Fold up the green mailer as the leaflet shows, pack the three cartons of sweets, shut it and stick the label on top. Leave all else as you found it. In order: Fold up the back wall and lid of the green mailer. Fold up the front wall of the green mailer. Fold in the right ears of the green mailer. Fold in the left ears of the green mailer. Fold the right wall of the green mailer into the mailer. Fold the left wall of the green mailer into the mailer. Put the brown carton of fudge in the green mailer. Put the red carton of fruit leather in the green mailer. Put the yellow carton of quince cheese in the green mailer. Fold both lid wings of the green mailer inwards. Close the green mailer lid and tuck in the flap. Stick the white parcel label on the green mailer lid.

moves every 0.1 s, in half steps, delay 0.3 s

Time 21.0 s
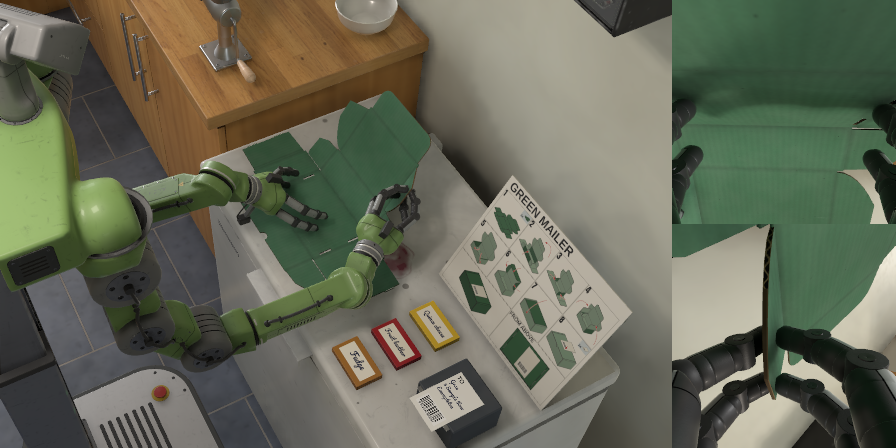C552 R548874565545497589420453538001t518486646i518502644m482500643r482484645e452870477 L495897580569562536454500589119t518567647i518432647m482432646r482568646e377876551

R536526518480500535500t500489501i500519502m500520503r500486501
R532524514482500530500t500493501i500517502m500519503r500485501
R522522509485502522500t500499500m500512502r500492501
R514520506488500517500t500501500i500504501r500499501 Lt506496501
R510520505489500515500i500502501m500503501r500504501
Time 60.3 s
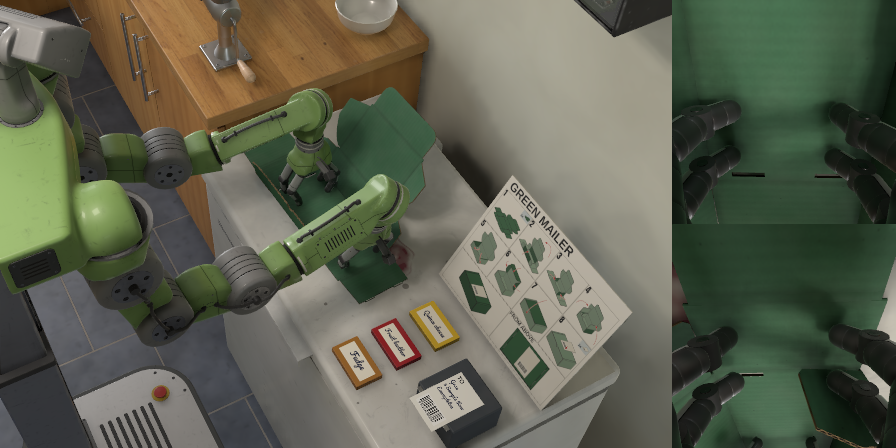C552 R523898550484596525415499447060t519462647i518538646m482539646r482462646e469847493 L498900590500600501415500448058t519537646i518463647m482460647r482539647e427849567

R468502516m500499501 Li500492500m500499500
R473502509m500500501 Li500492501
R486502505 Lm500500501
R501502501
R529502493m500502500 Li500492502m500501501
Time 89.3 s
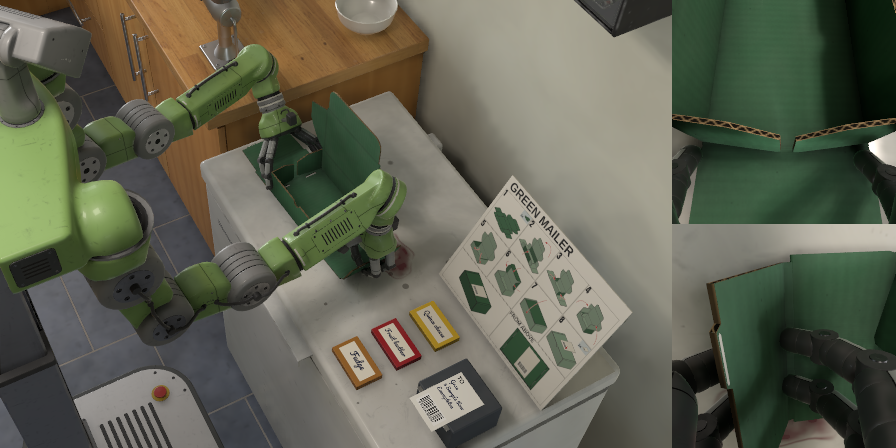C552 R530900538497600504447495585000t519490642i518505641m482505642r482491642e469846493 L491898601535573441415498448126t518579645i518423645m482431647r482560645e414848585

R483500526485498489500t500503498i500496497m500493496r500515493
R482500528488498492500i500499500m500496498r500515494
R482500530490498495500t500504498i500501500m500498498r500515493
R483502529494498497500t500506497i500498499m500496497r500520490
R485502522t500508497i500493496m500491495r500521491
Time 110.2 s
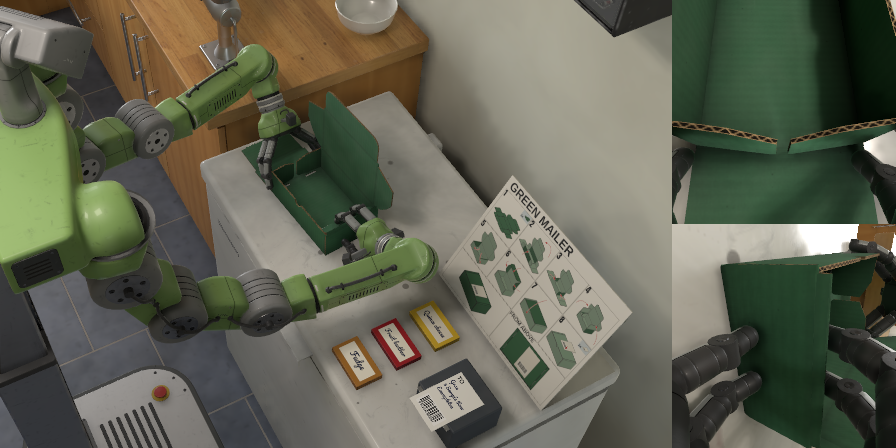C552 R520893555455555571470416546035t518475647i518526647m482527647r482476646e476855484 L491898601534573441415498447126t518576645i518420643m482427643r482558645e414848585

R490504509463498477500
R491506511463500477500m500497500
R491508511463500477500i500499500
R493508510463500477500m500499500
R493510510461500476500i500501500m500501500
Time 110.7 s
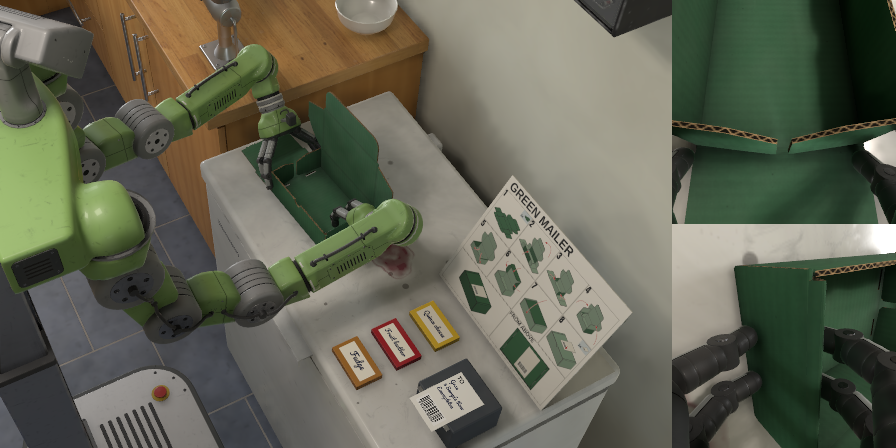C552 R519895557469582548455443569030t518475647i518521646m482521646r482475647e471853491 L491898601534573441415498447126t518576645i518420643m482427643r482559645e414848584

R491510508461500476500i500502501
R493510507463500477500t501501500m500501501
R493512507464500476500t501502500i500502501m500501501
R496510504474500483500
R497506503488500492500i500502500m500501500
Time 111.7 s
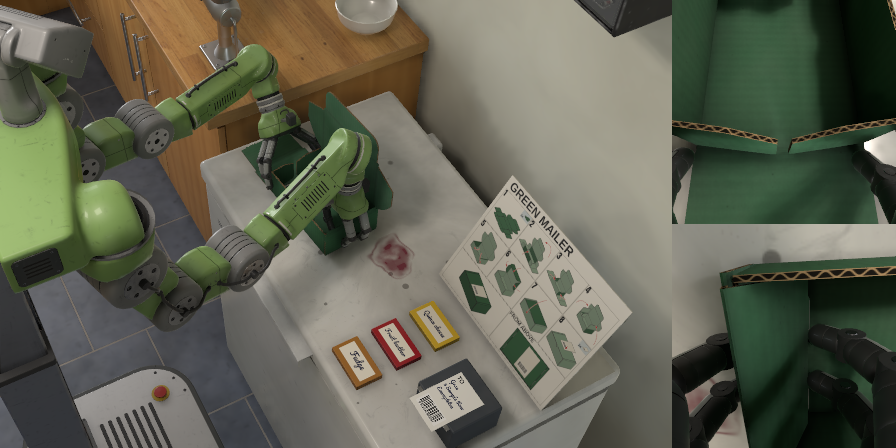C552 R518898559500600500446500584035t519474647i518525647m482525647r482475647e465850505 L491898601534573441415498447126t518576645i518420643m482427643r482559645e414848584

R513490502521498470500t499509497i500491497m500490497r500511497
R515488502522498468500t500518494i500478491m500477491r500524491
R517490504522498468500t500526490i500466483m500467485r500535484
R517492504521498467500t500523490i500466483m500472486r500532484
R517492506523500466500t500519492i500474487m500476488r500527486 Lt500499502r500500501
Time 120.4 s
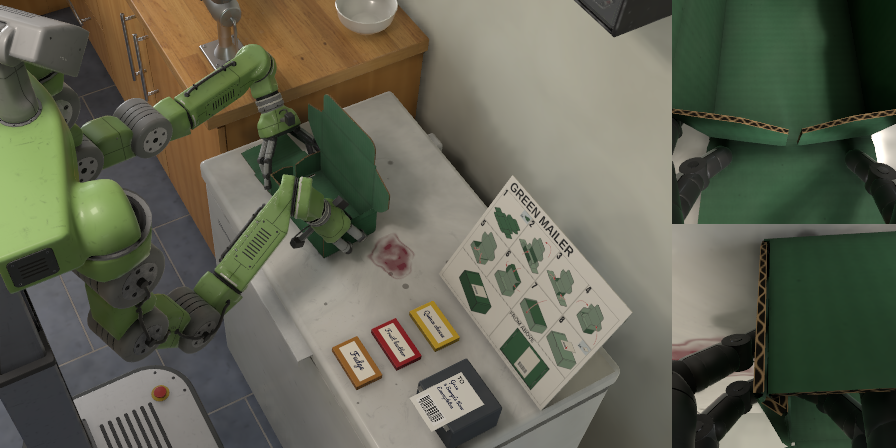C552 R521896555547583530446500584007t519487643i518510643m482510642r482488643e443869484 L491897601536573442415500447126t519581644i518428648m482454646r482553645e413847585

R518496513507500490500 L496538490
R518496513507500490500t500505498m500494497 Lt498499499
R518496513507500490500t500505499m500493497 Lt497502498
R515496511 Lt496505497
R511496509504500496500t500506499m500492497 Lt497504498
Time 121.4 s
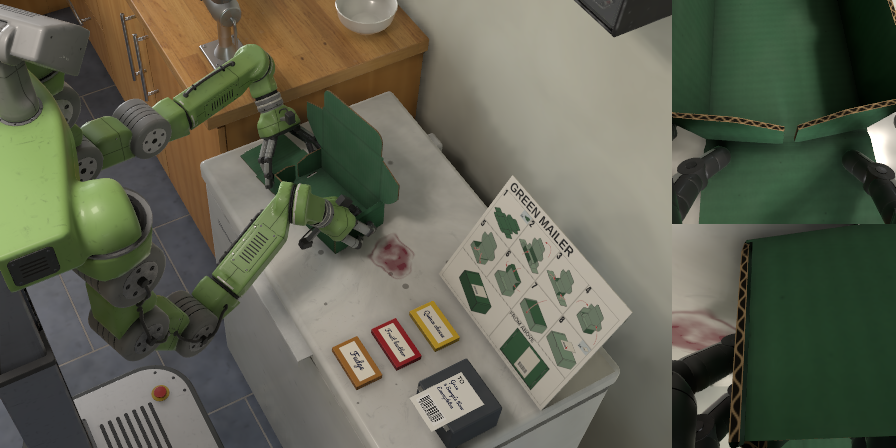C552 R526895559556575536446501584006t519487644i518508642m482511642r482489642e442870482 L491897602538573443416500445126t516580644i518426646m482453645r482551645e413847584

R489500497503502500500m500490495
R486502494501502501500
R483502494t500508496i500497499m500490495
R480502494 Lt501499501
R480504494501502501500 Lt501498502
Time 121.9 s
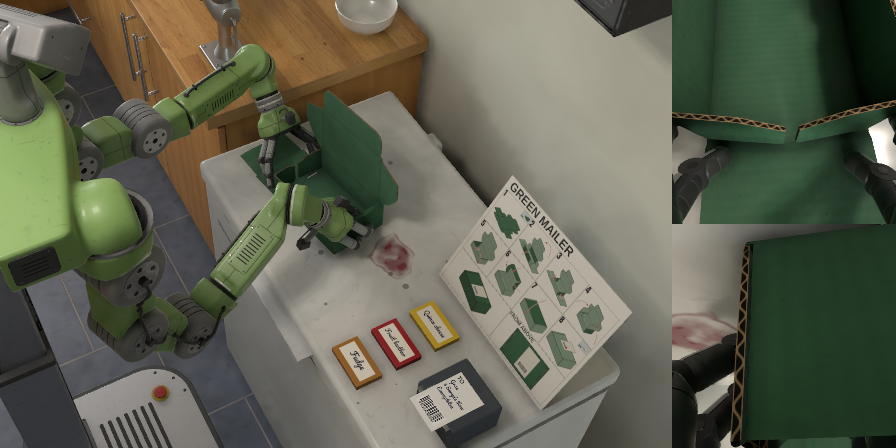C552 R525895558557574535447500585006t519486644i518508643m482510642r482489643e440871481 L492897601537573443416501446126t518578645i518427647m482454645r482552644e413847584

R482504492t499509496m500491495r500506497 Lt501495503
R482506492 Lt502495503r500498502
R480506494500500500500t500510495r500507497 Lt502496502
R483504496t500510495 Li500503501
Rr500509496
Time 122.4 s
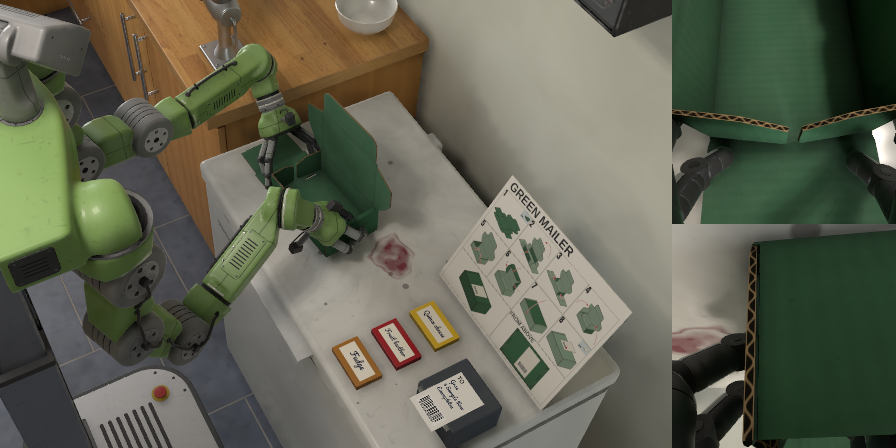C552 R521896555557574535448500585006t519486644i518508643m482509641r482487644e437872478 L491897601536573442414501449126t518581644i518429648m482456645r482554643e414847585

hold
Rt500511495i500498499r500510496
Rt500510495i500499499m500495497r500509496
Rt500507495i500502499m500498498r500506496
R496500504t500506495i500503499m500499498
Rm500500498
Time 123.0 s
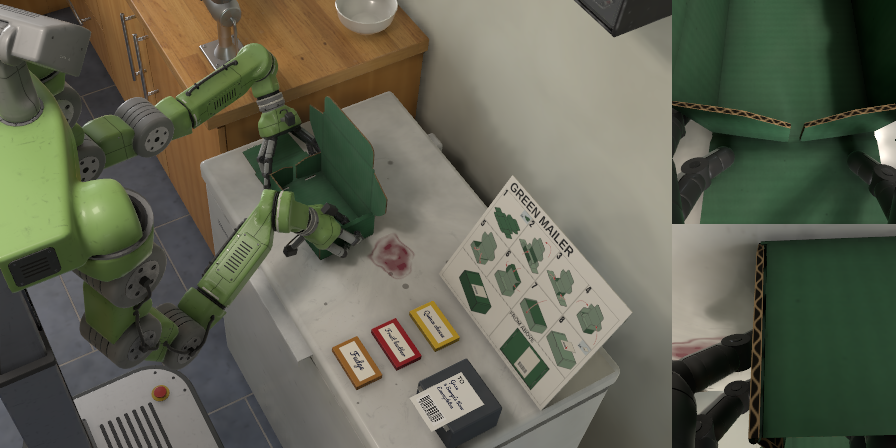C552 R519896554557575534448500586006t519486644i518508643m482508640r482486644e436872477 L491898601535574442413502450126t518582644i518431649m482456645r482555643e414847585

R496500501t500506496i500502500m500500499
R496500501r500506497
R497498503t500506497i500501500m500501500
hold
Rt500505498m500501500
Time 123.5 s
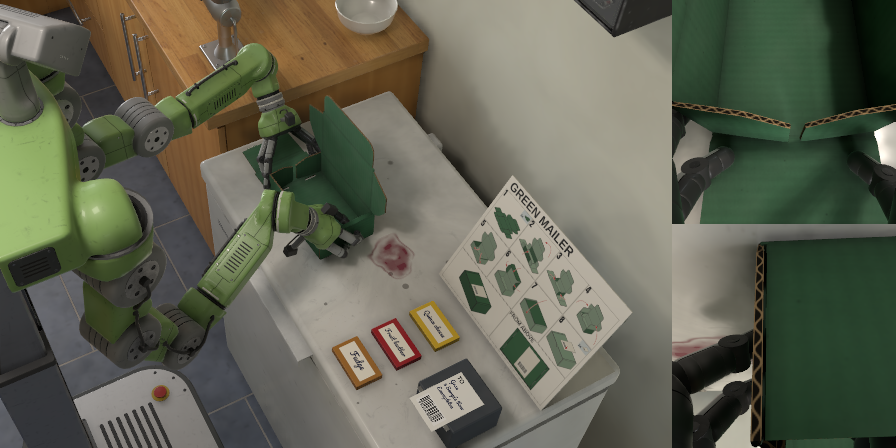C552 R519896554557575535448500585011t519486642i518512642m482510640r482486643e436872477 L491898601535574442413502450126t518582644i518431649m482456645r482555643e414847585

R501500504500500500500i500500501m500500501
R508500509t500505499i500499501m500500501
R514500512499500501500t500504499m500500501r500505498
R516502515i500498500m500500501
R519502515500500503500t500503499r500504499 Lt500495501
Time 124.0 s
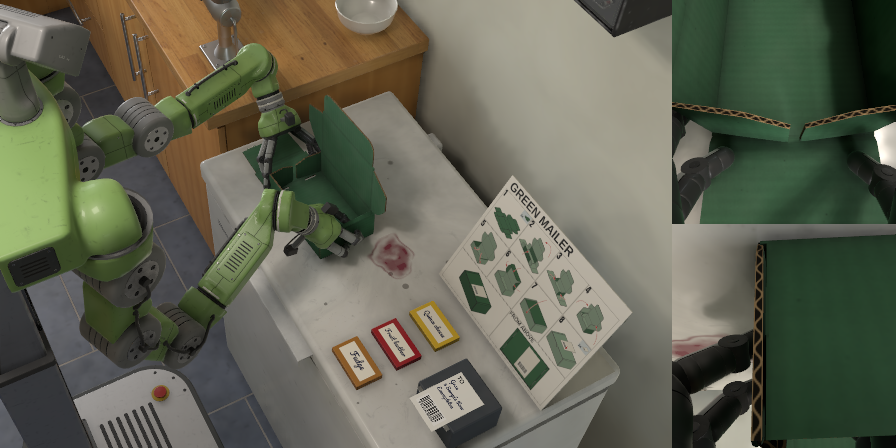C552 R520896554557575534448500586012t519486642i518514643m482512641r482487642e437872478 L491898601535573442414501450126t518582644i518431649m482456645r482554643e414847585

R519502515 Lt499495501r500499501
R518502513t500502499i500498499r500503499 Lt499494501
R518502513499500501500r500502500 Lt499494502
R514502512r500501500 Lt499495502
R510502507t500501500 Lt499492504
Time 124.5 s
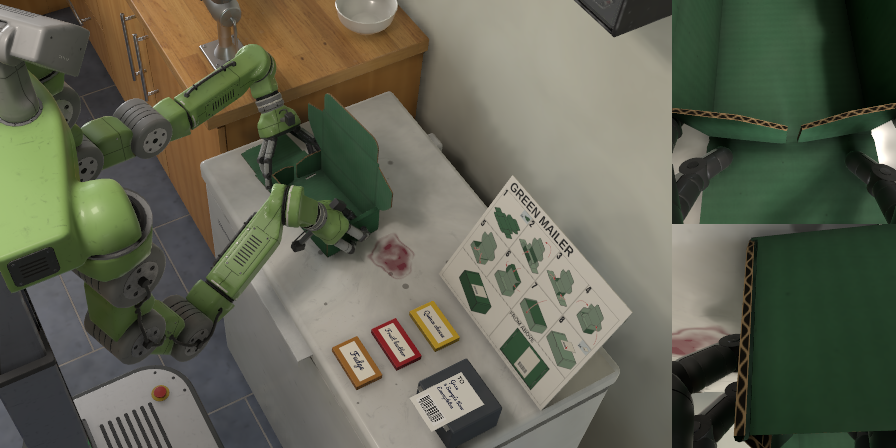C552 R524896557556576534448500585011t519486643i518513643m482513642r482488642e440871481 L491898601537573443415501447126t518579644i518429648m482455645r482553643e413847584

Rr500501500
Ri500498500m500499499r500501500
Rr500500501
R503502503501498501500t499492502i500510502m500510502r500490502
R503502500500496503500t499486503i500517503m500517504r500484503
R503502497499496501500t499484503i500520503m500515504r500484503
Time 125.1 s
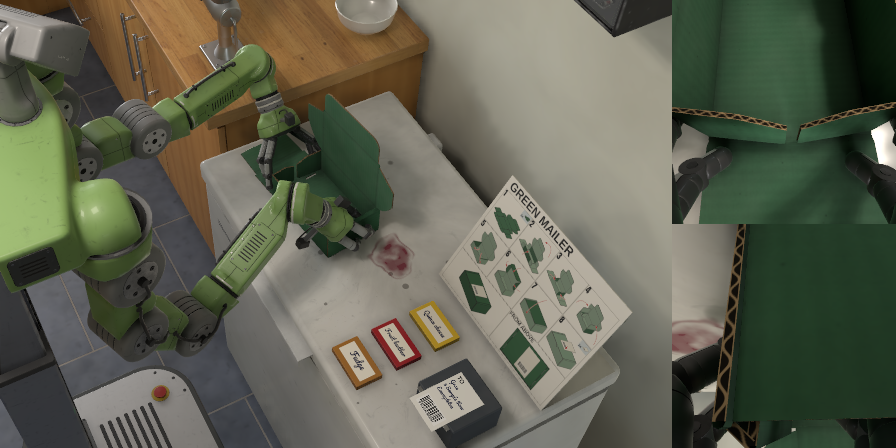C552 R525896558555576533448500585012t519485643i518513643m482513642r482487643e442870483 L491898601537573443415501447126t517579645i518429648m482455645r482553643e413847584

R503504497499496501500t500492502i500516502r500491502
R503504497499496501500i500511501
R503502497499496501500m500502501
R501502499499496501500i500502500
R501502499499496501500i500499500
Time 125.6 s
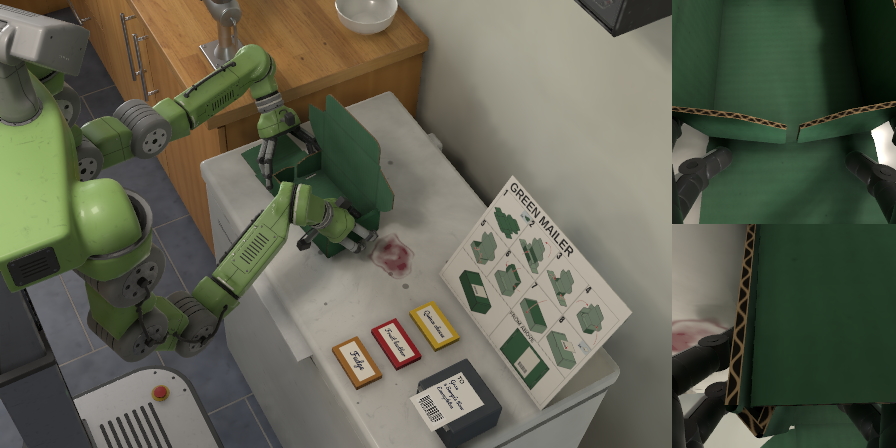C552 R525896558553577535445500583050t519470647i518536647m482529646r482471646e442870482 L491898601537573443415501447126t517578645i518429648m482455645r482553643e413847584

R507502502i500496500
R511502506i500495500
R512504508i500493500
R512506508499500501500i500493499
R514504509i500494499
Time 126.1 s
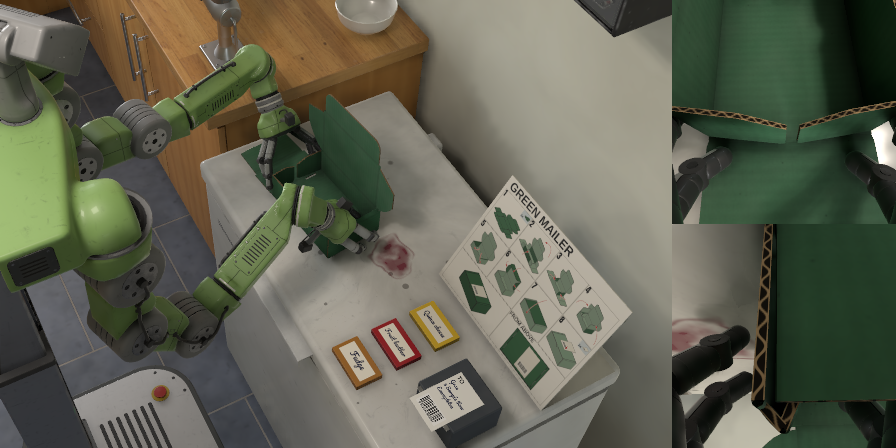C552 R526896558552578536443500582051t519470647i518537647m482530647r482471646e443870482 L491898601537573443415501447126t517578645i518429648m482455645r482553643e413847584

R514504509499500501500i500495499
R514506509i500495500
R514504509i500496500
hold
R506504503
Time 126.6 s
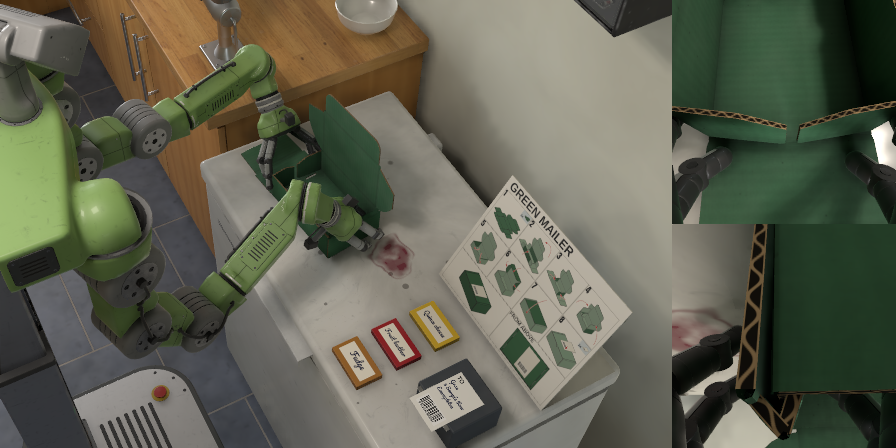C552 R529897559551578535443500582045t519470647i518530646m482530647r482471646e445869485 L491898601537573443415501447126t517578645i518429648m482455645r482553643e413847584

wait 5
R504504502
Ri500499500
R503504500
R503504500
hold
Rt500504500m500496500r500504500
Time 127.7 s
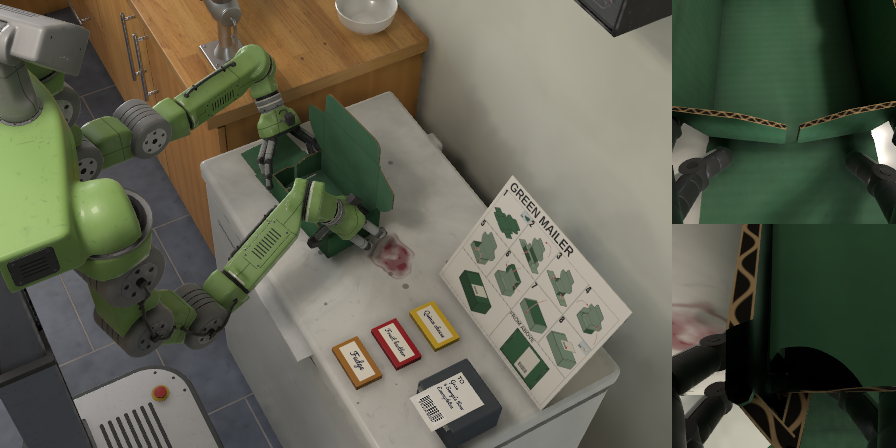C552 R530897560551578535443500582043t519470647i518529647m482530647r482471646e446868485 L491898601537573443415501447126t517578645i518429648m482455645r482553643e413847584

R500500503504500496500t500505500i500499500m500495500r500505500
R499498501509500489500t500505500i500499500m500495500
R499498501509500486500t500505500i500499500m500495500r500505500
R498496504508500488500t500505500i500499500m500495500r500505500
R500498503t500505500i500499500m500495500r500505500
Rt500505500m500495500r500505500
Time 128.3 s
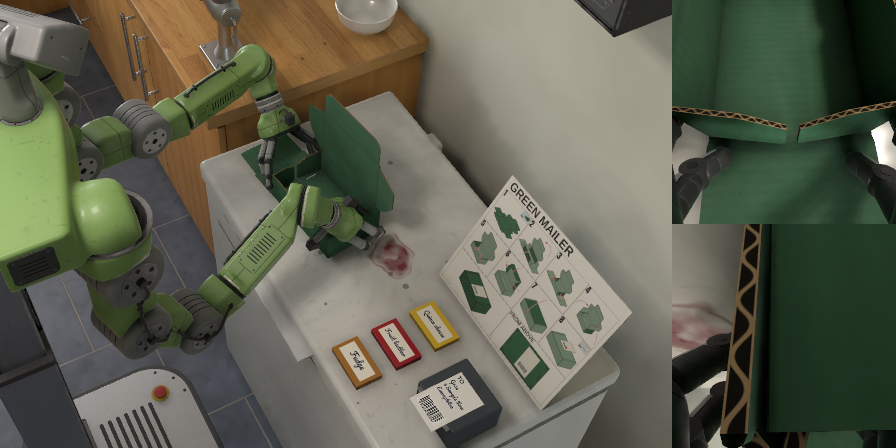C552 R529896560556573539443500582038t519476647i518529647m482525647r482476646e443870483 L491898601537573443415501447126t517578645i518429648m482455645r482553643e413847584

Rt500505500m500495500r500505500
Rt500505500i500499500m500495500r500505500
Rt500505500m500500499r500505500
Rt500505500m500500499r500505500
Rt500505500r500505500
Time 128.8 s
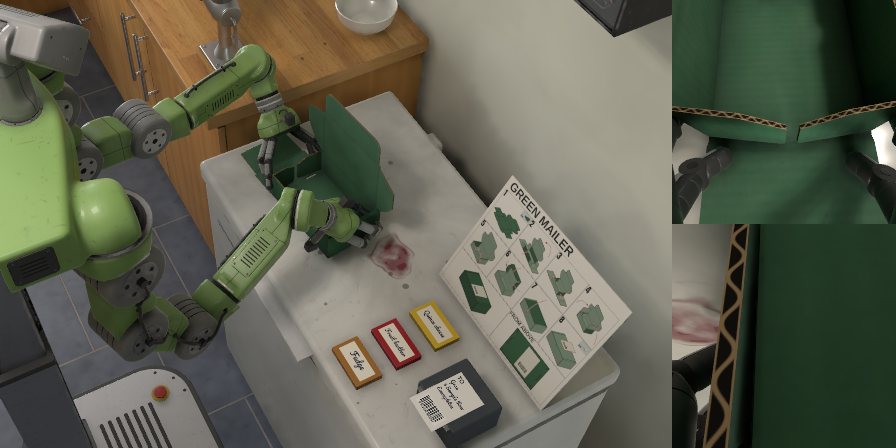C552 R529895560558571540443500582030t519483647i518530647m482519647r482482646e442871481 L491898601537573443415501447126t517578645i518429648m482455645r482553643e413847584

R503504503t500501500r500505500
Rt500502499i500496499m500497499r500502499
Rt500512495i500482495m500483494r500515493
Rt500521490i500469489m500471487r500527485
Rt500524486i500467485m500468483r500533480
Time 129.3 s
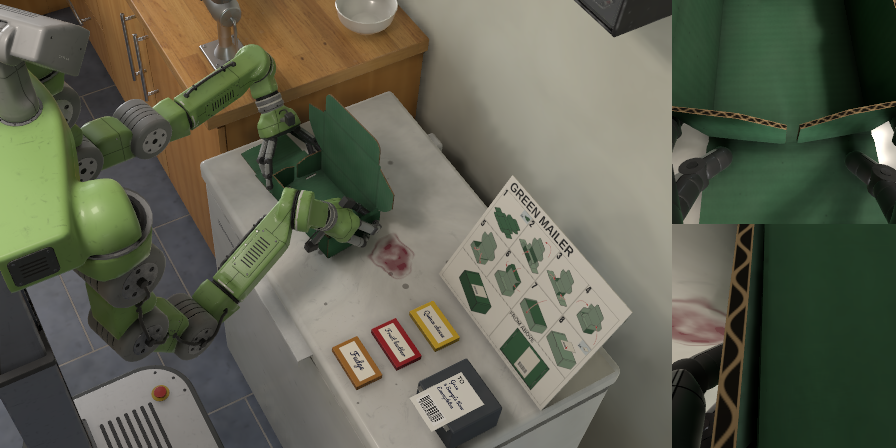C552 R529895560558571540443500582026t519488647i518529647m482520646r482488647e442871482 L491898601537573443415501447126t517578645i518429648m482455645r482553643e413847584

Ri500479490m500472485r500529482
Rt500520488i500482491r500527483
Rt500519489
hold
hold
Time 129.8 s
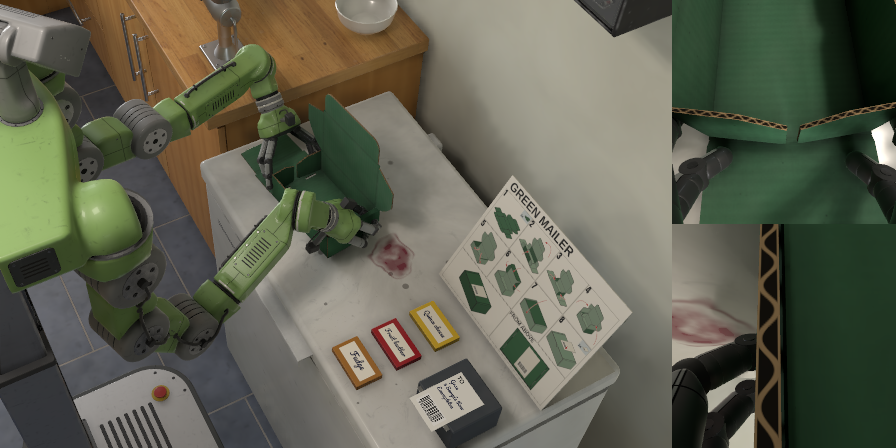C552 R530896560558571540443501582004t518494644i518514643m482513644r482494644e442871481 L491898601537573443415501447126t517578645i518429648m482455645r482553643e413847584

R497506506
R497512506
R497514506
R497518506
R498522504
R498528504
R498532504
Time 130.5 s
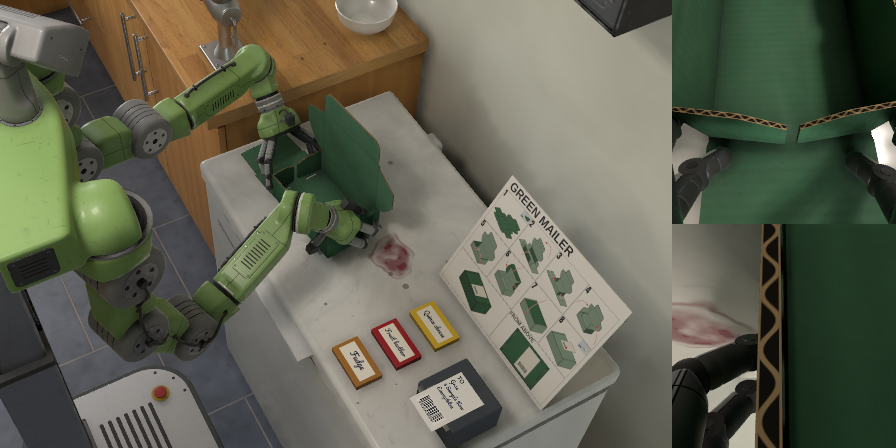C552 R530896560559570540443501582003t518494644i518513642m482513644r482494644e442871481 L491898601537573443415501447126t517578645i518429648m482454645r482553643e413847584

R499536501i500480491
hold
hold
R497536503500500500500
R497538503503500497500
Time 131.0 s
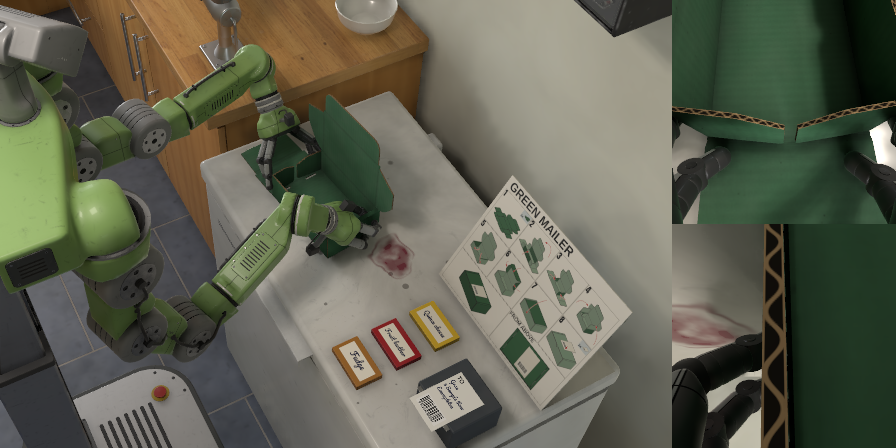C552 R530897560559569541443500582003t518494644i518513642m482513644r482494643e441871481 L491898601537573443415501447126t517577645i518428647m482454645r482552643e413847584

R497538503504500496500
R497538503503500494500
R497538503503500494500
R496540501505500493500
R496540501507500490500
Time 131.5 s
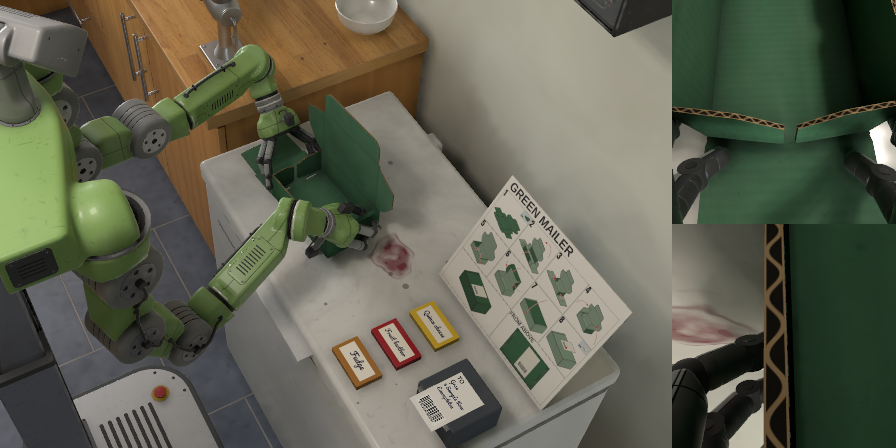C552 R530897559563565544443500582003t518494644i518513642m482513645r482494644e439872479 L491898601537573443415501447126t517577645i518428647m482453645r482552643e413847584

R496542501509502489500
R496542501506502489500
hold
hold
Rt500509495i500490496m500485493r500514492
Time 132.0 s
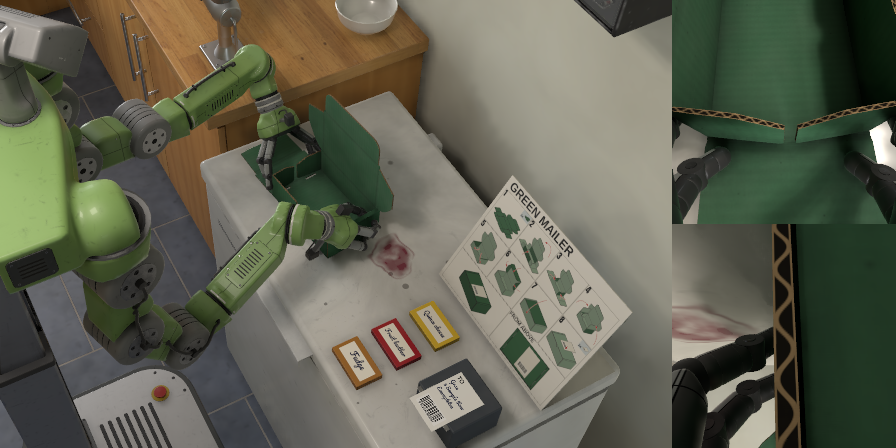C552 R530896559563563546442500581003t518494644i518513642m482513645r482494644e438873478 L491898601537573443415501447126t517577645i518428647m482454645r482552643e413847584

Rt500501500i500499500m500499500r500501500
Rt500499500i500501500m500501500r500499500
R497542503506504489500t500499500i500502500m500502500r500499500
Rt500499499i500502500m500502499r500499499
R497542500t500499499i500503500m500503499r500499499
Rt500488501i500512502m500509501r500488500
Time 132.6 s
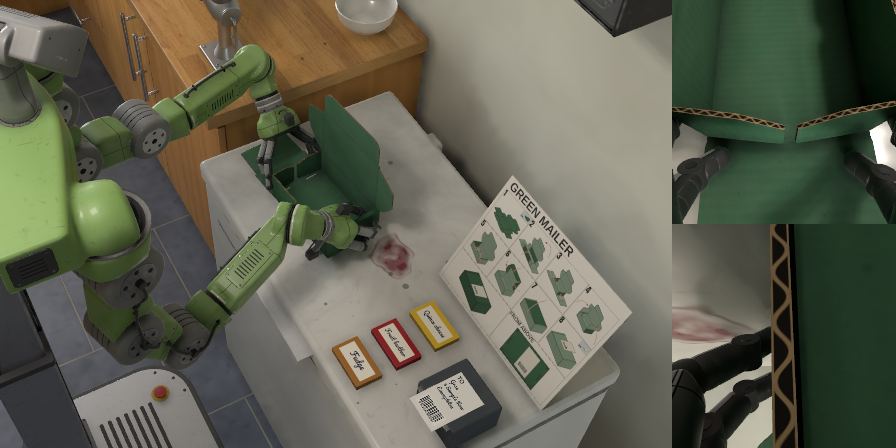C552 R530897560563563546441499581008t518491644i518515642m482514645r482491645e438873478 L491898601537573443415501447126t517577645i518428647m482453645r482552643e413847584

Rt500481502i500520504m500513502r500480501
Rt500482502i500522503m500510501
Rt500492501i500511502m500505501r500491501
Rt500499501i500502501r500498501
Rm500501500
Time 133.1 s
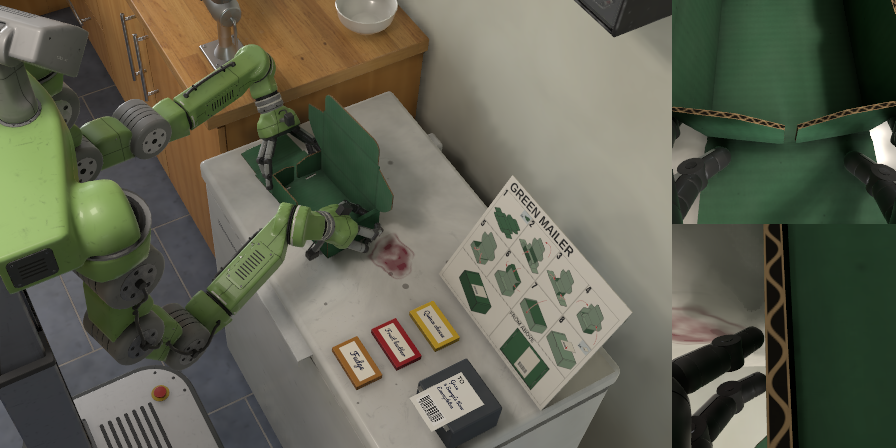C552 R529897560561563548440498580044t518473646i518533646m482526646r482474646e438873478 L491898601537573443415501447126t517577645i518428647m482453645r482552643e413847584

hold
Ri500498500r500501500
hold
hold
Ri500498500
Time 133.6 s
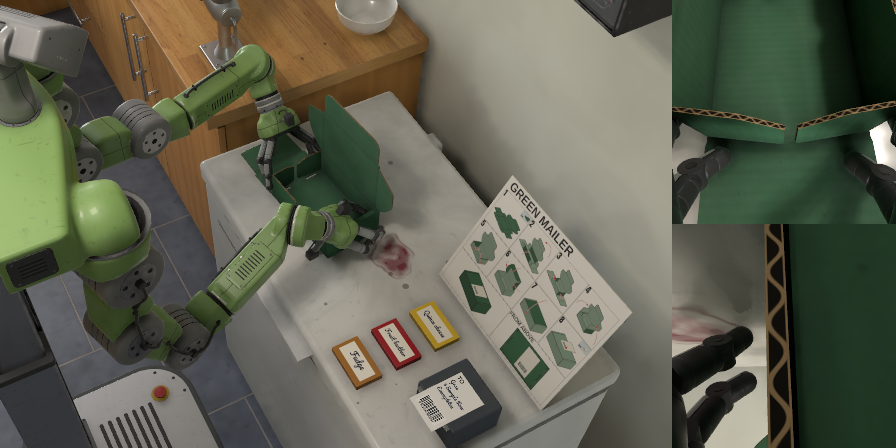C552 R529897560561563548440498580048t518472647i518536647m482528646r482472647e438873478 L491898601537573443415501447126t517577645i518428647m482453645r482552643e413847584

R499542499
hold
Ri500498499
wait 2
R497534500500508494500
R499520501493508504500
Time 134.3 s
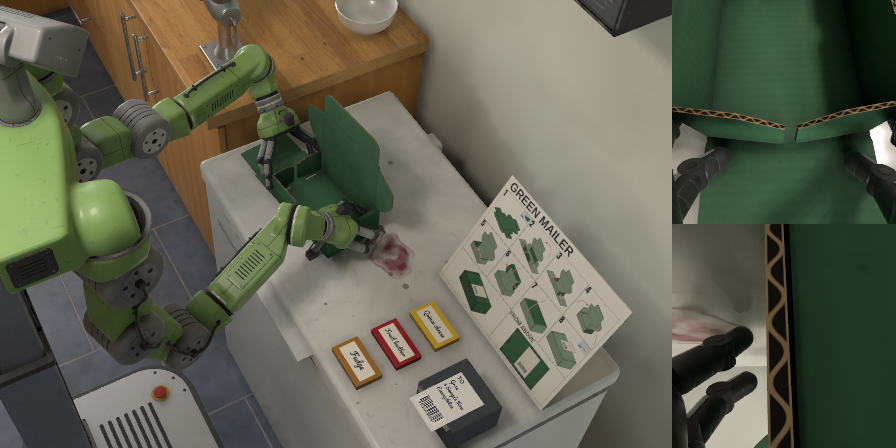C552 R529897560561563548440499580047t518472647i518534646m482528646r482472647e438873478 L491898601537573443415501447126t517577645i518428647m482453645r482552643e413847584

R501502501488510511500i500500501
R499490501484508518500
R499482501479504525500
R497484500475500532500
R496490498473500536500
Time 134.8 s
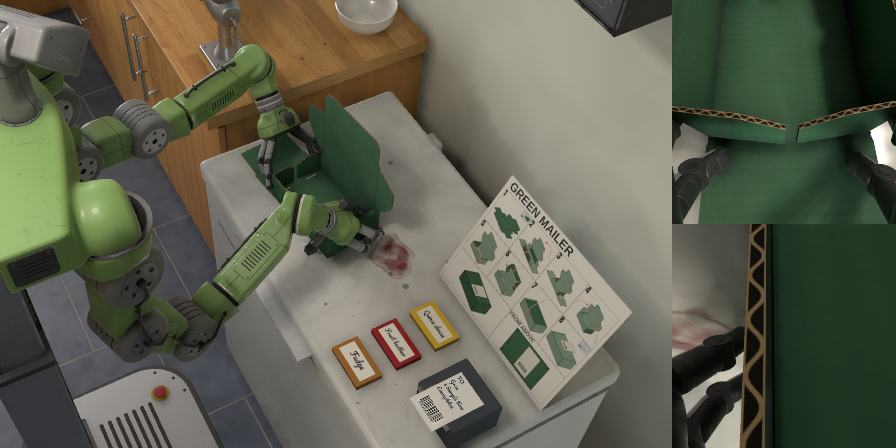C552 R528897560554575539442499582047t518472647i518535647m482528646r482472647e443870483 L491898601537573443415501447126t517578645i518428648m482454645r482553643e413847584

R494492497473500539500i500499499
R496492496472500540500
R496494496470500541500
R497494497476500533500
hold
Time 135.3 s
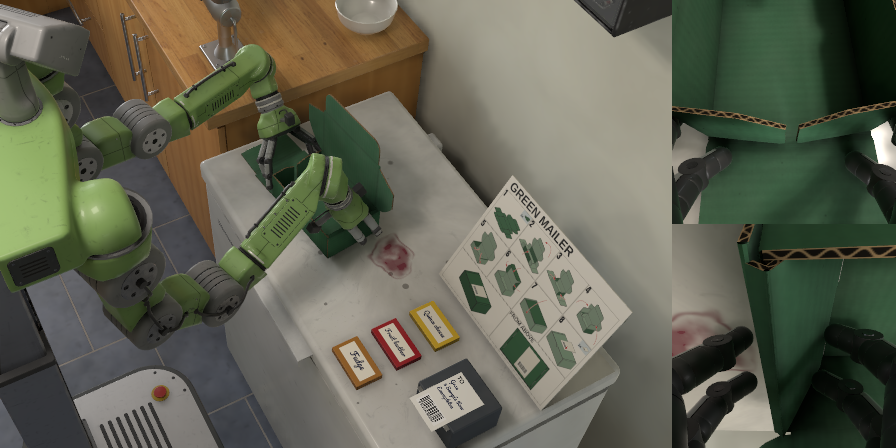C552 R525894558526595518443500582047t518472647i518535646m482528646r482472647e457858496 L491898601537573443415501447126t517578645i518428648m482454645r482553643e413847584

Ri500499501 Lt501499500
Ri500497501 Lt502501500
Ri500496500m500499501
Ri500496500 Lt502497502
R504504502505500493500t500498500i500497500m500501501r500499500
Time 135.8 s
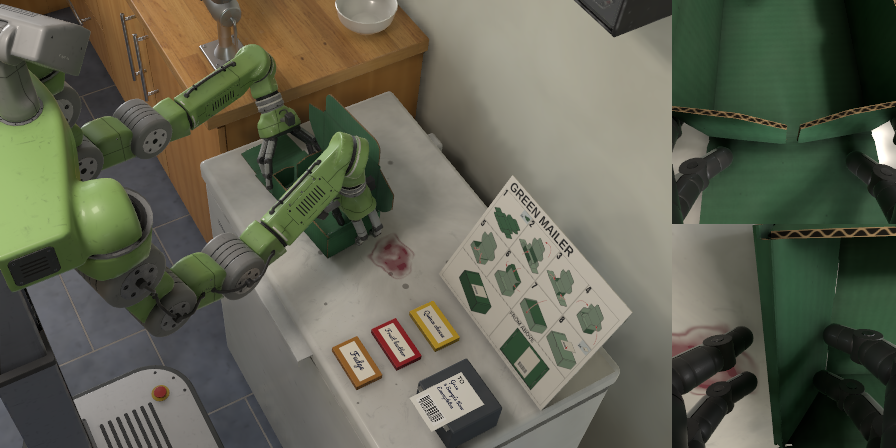C552 R524893557512599508443500582046t518472647i518534647m482529646r482472647e463850501 L491898601537573443415501447126t518579644i518429648m482455645r482554643e413847584

R506506503516500479500m500501500 Lr500499501
R507508505524500467500
R510508505526500463500i500498499r500499500
R511508506527500461500
R512508508527500461500
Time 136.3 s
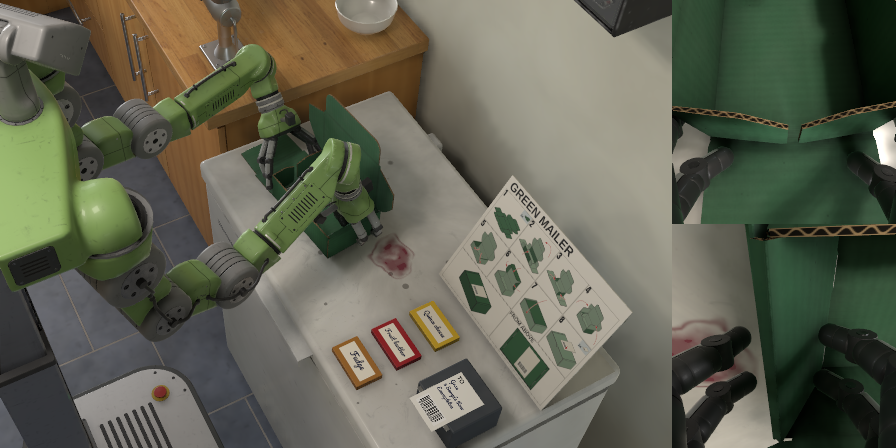C552 R525893558522596516443500582045t518470647i518531647m482529647r482471647e460854498 L491898601537573443415502447126t519580645i518430648m482456645r482554643e413847584

R514508506524500461500
R514510506524502461500
R510514507523500466500i500499500
R507518505518500472500
R504522502515500478500m500501500
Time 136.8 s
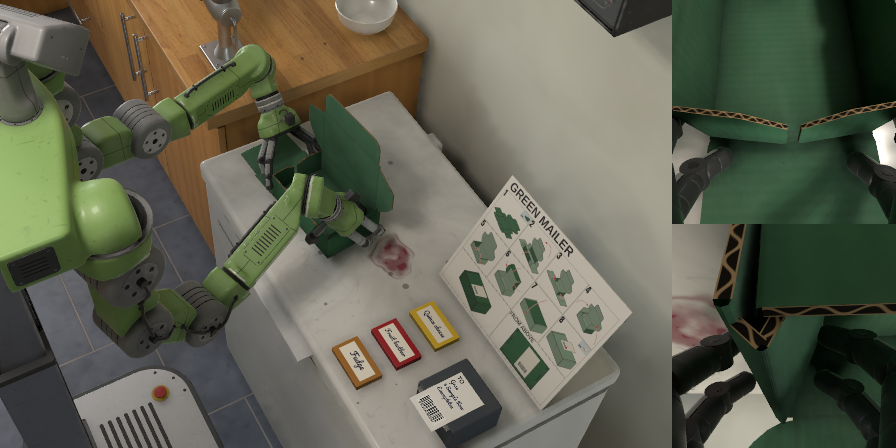C552 R529895560555574538443500582044t518470647i518530646m482529647r482471647e444869484 L491898601537573443415502447126t519580645i518429648m482455645r482554643e413847584

R503524500512500483500i500500501 Lt499497501
R501536499509500486500 Lt498497501
R503546497511500485500 Lt497497500
R502550496511500485500
Ri500499500m500504501
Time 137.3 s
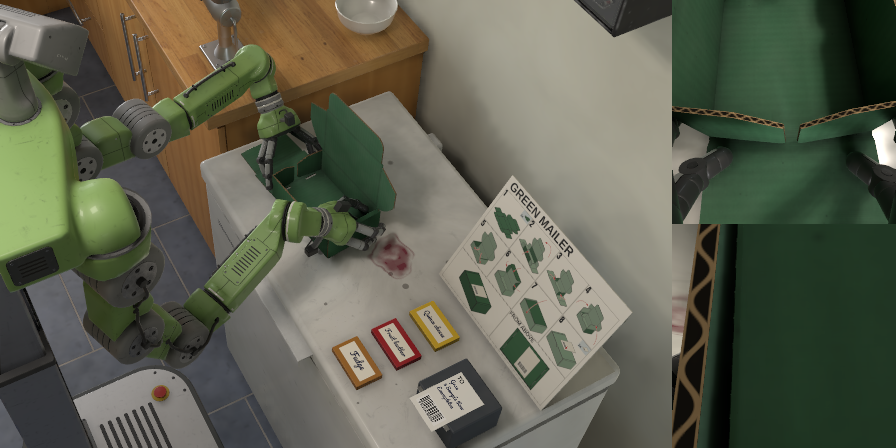C552 R530895562566559546443500582045t518470647i518531647m482528646r482471647e438873478 L491898601537573443415502447126t518579645i518427647m482455645r482553643e413847584

Rm500505501 Lt500499501
R508546488505498490500m500505501
Rm500505501
hold
R508542485502496496500t500506500i500494500m500497501r500505500
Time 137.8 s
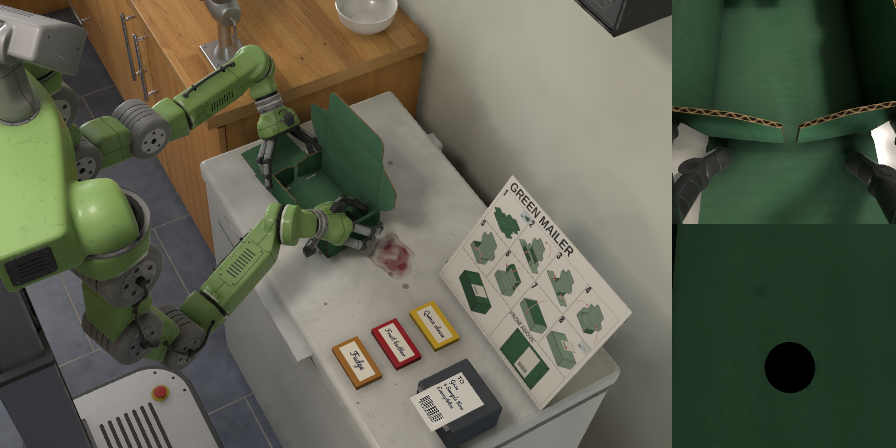C552 R529896563569556547444499583044t518470647i518530647m482527646r482471647e437874477 L491898601537573443415502447126t516579644i518427647m482454645r482553643e413847584

R508532485497496503500
R508522485494496505500t500506500i500494500r500505500
R506508489498494507500t500506500i500494500m500495500r500505500
R506504492498494507500t500506500i500498499m500495500r500505500
R506504495t500506500m500495500r500505500 Lt503497501
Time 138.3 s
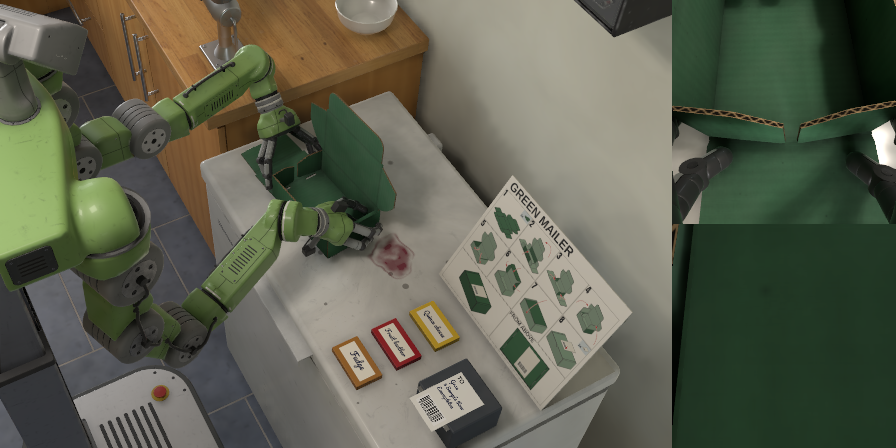C552 R529897562566561543445501584035t518476647i518527647m482525647r482475647e438873478 L491898601537573443415502447126t516579644i518428647m482455645r482554643e413847584

Rt500506500m500495500r500505500 Lt504497502
R504506499t500505500m500495500r500505500 Lt505497502
Rt500505500m500495500r500505500 Lt504495503
Rt500505500m500494500r500505500 Lt502497502
Rt500501500m500500499r500505500 Lt499497502
